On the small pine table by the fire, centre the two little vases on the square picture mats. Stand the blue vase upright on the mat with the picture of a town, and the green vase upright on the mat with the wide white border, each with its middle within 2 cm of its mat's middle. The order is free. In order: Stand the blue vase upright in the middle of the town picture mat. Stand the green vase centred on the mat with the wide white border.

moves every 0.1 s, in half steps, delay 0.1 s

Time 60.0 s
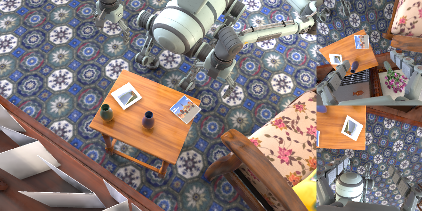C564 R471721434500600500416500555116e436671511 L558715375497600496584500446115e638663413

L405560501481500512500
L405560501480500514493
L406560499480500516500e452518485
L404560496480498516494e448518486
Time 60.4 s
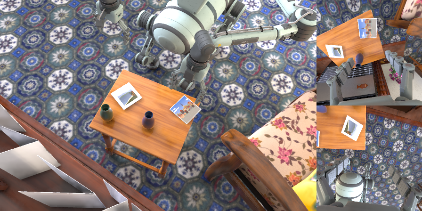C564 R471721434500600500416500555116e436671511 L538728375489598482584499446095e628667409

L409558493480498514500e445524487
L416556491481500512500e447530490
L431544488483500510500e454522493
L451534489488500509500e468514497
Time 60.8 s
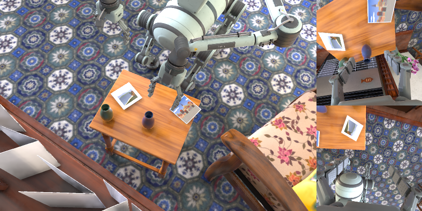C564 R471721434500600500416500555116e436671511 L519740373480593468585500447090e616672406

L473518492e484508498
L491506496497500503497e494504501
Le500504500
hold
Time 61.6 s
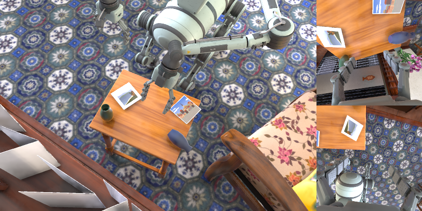C564 R471721434500600500416500555116e436671511 L514744372477591464585500447087e611675405

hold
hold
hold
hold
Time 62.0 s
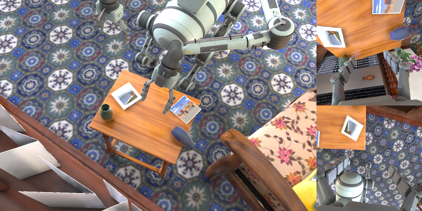C564 R471721434500600500416500555116e436671511 L514744372477591464585500447087e611675405

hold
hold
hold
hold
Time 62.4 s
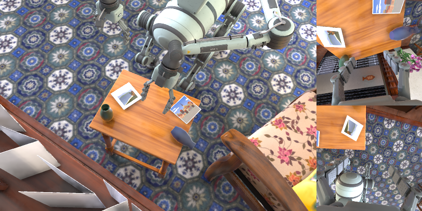C564 R471721434500600500416500555116e436671511 L514744372477591464585500447087e611675405

hold
L511502490500516500500
L523502481500532500500
L530504476500536500500
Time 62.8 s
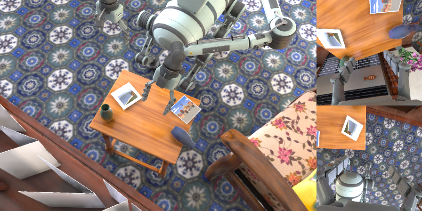C564 R471721434500600500416500555116e436671511 L515744370475591466580500440087e613675406

L528502476500538500500
L528502476500538500500
L530504478500536500500
L530504478500536500500
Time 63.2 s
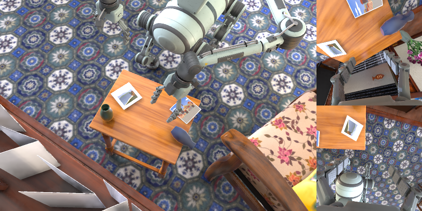C564 R471721434500600500416500555116e436671511 L522744365466591475560500420087e622676407

L528502478500538500500
L528502478498538500500e516502504
L530504478498538500500e512504503
L530504476500538500500e511506505
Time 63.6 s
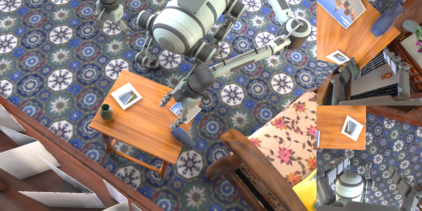C564 R471721434500600500416500555116e436671511 L528745361460591485535500406087e627677408

L530504478500538500500
L527502480500538500500
L528504478500538500500
L528504478498538500500
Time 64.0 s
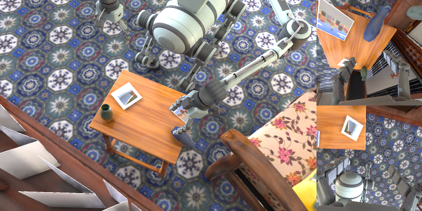C564 R471721434500600500416500555116e436671511 L535746356457590498507501400087e628679409

L530506478498536500500
L528508478500536500500
L527514480500538500500
L525518481498538500500
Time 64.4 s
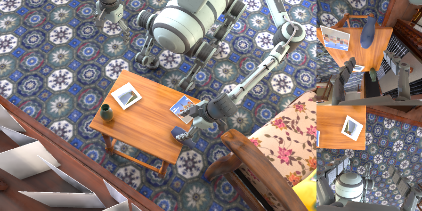C564 R471721434500600500416500555116e436671511 L541747351458590510479501402087e624682408

L524520483498538500500
L522524485498536500500
L520528484499536498500
L518530486499536498500
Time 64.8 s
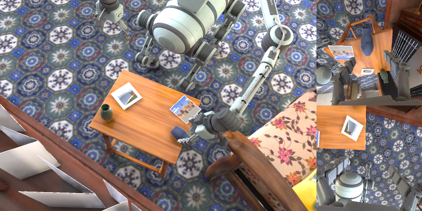C564 R471721434500600500416500555116e436671511 L546752347462590520452500412087e615685407

L513526489500532500500
L508514494500518500500
L503504497
hold
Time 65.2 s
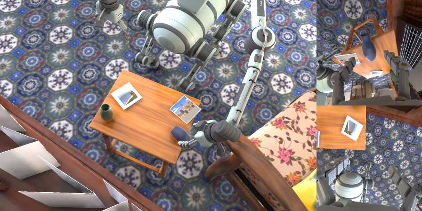C564 R471721434500600500416500555116e436671511 L548756346467590528436500423087e601688407

hold
L490526508
L482552516
L479562520
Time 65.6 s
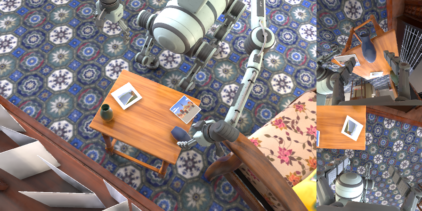C564 R471721434500600500416500555116e436671511 L547760347467590527437500423087e600689407

L482554516500498500460
L485542513498498500460e502514500
L490530508498500500460
L495512503500500500500
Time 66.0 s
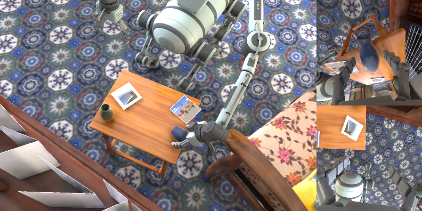C564 R471721434500600500416500555116e436671511 L544771350467591526437500422084e600694408

L498502501502500500460
L500500500500500500460
L500500500500500500460
L500500500500500500490
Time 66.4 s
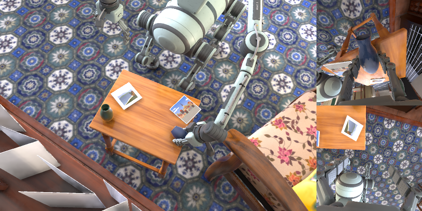C564 R471721434500600500416500555116e436671511 L543772350467591527437500422051e599695408

L500500500500500500490
L500500500500500500490
hold
hold
hold
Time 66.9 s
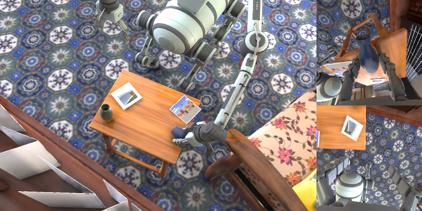C564 R471721434500600500416500555116e436671511 L543772350467591527437500422050e598695408

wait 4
L500482500496502499500
L500464500491502496500
L500458498482506490500
L502464499475510486500
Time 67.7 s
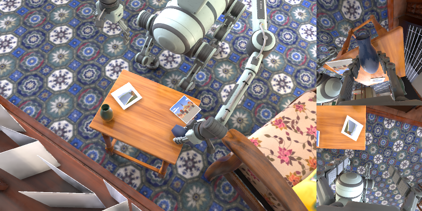C564 R471721434500600500416500555116e436671511 L543767350470593522436498423050e603692407

L503468503471512485500
L504470509471510485500
L503474515471510485500
L504478519473512485500e534464502
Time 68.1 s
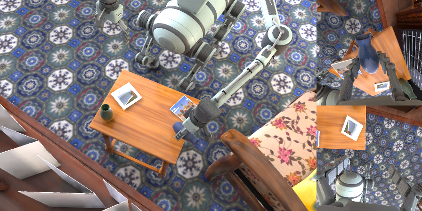C564 R471721434500600500416500555116e436671511 L544761351483599502430489430050e614684406

L505482524473512483500
L504484526471512483500
L504488528471510483500
L504492528471510485500
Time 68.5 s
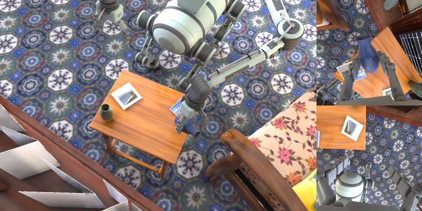C564 R471721434500600500416500555116e436671511 L545757356494598481422484440050e621678407

L506494528471512485500
L506494528473512483500
L504496528471510483500
L503498530471510483500
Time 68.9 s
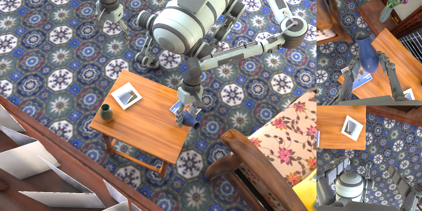C564 R471721434500600500416500555116e436671511 L546756362503591459415481450050e623675407

L505498530471510483500
L506498528471510483500
L506498528471510485500e474500496
L503498530471512485500e472498496
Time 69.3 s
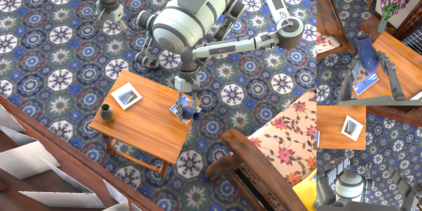C564 R471721434500600500416500555116e436671511 L547755369510579439409482462050e620675407

L503498530471512483500
L505500530471510483500
L506500528469510483500
L504500528469510483500
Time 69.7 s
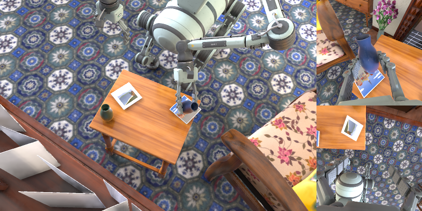C564 R471721434500600500416500555116e436671511 L548755375513561422405486474050e614676406

L504504528471510485500
L504510528471510485500
L503516523471510483500
L502522517471508483500
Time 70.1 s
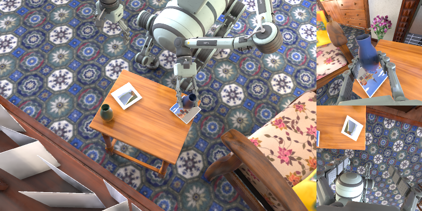C564 R471721434500600500416500555116e436671511 L549756381512540409402493484050e605681406

L500524510476508488500
L499524504483506492500
L500514502
L502506500499500498500
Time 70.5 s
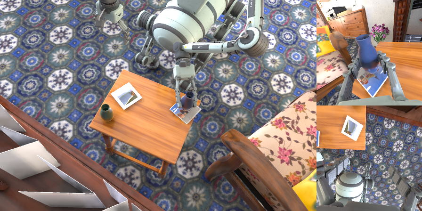C564 R471721434500600500416500555116e436671511 L549762383510524403401499490050e596689407

hold
L500500500
hold
L500508502
L499518504
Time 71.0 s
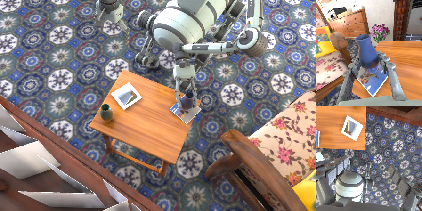C564 R471721434500600500416500555116e436671511 L549762383510524403401500490050e595690407

L499522504e505526505
L500516502e511526505
L502508500
hold
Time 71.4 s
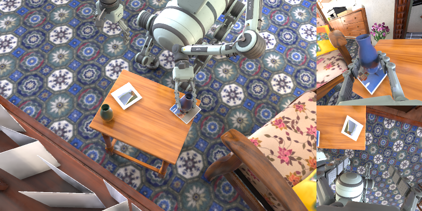C564 R471721434500600500416500555116e436671511 L549765383510523403401500489050e596694408

hold
L501508502500500500531
hold
hold
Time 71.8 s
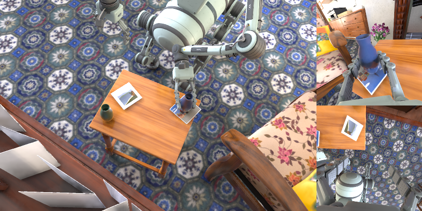C564 R471721434500600500416500555116e436671511 L549765383510523403401500489051e596695408

L500502500
hold
hold
hold
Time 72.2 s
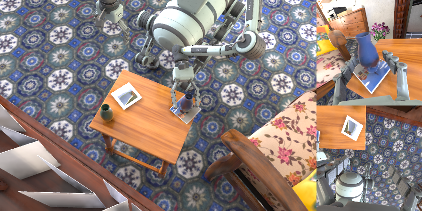C564 R471721434500600500416500555116e436671511 L549766384510523403401500490081e596695408

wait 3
R502512476493498503497 L498482516
R502524447486494507491 L496460534e489476495
R501536426481492512500 L491444549502502500500e429420496
R502542414474490513485 L491434557e373372509
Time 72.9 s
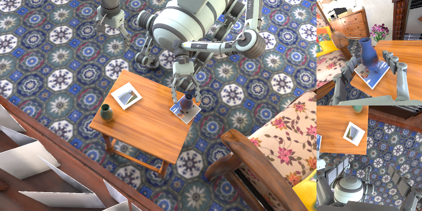C564 R471724426496600493415500552116e438672509 L548761389510524403401499490081e595693408

R501546406472488514500e509512486 L496422561e366366528
R500546402472488516489e525524465 L500422560e392384541
R501546400472488516500e527534463 L514424557e430402537
R500546402470488514494e528534468 L528426548500496498500e459416534
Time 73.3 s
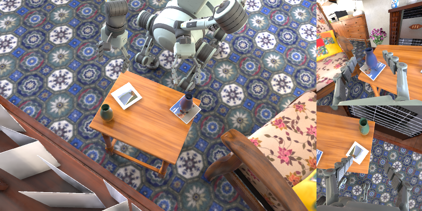C564 R471734406488596474411501545095e443676501 L547744402508524403400499492081e570667412

R499542407470490514500e525530471 L524452528e481446520
R496540419474490513500 L510484511500496500500e492480508
R497526450484494509500
R498508483 L498500500
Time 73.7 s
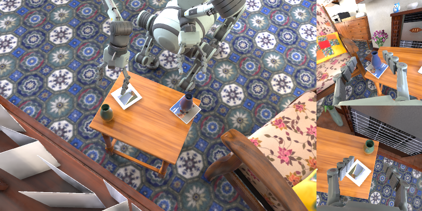C564 R471744387482588456407500538090e449683493 L551736407510525404401500490081e564654417

hold
hold
R496526483496498499497 L500500500
R492552463496498501500
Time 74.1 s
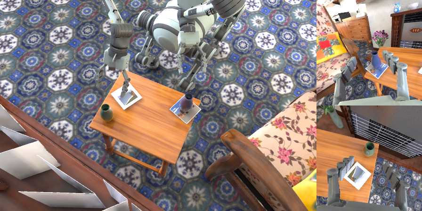C564 R471744386482587454407500537090e450684493 L551736407510524404401500489081e564655417

R487576450495498503500
R483582443493498503500
R481578448
R485562458498500501460
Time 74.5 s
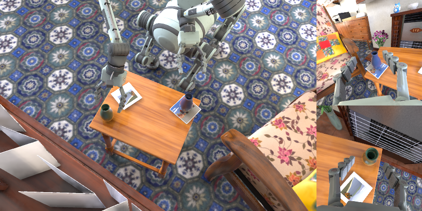C564 R468761375482585451407501536087e457692487 L551736407510525404401500489081e564655417

R489544469498500501460
R492530480498500501460
R494514490498500501460e512500491
R499504498500500500460
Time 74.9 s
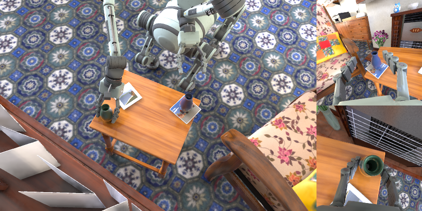C564 R465769369481585450407500536053e466698482 L551736407510525404401500489081e564654417

R498502500500500500490
R500502500500500500490
R500502500500500500490
hold
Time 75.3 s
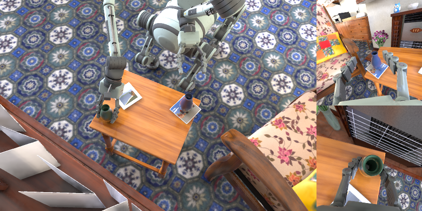C564 R465769369482585450407501536052e467697482 L551736407510524404401500489081e564655417

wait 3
R504482507
R514464520
R526458539
R538468558
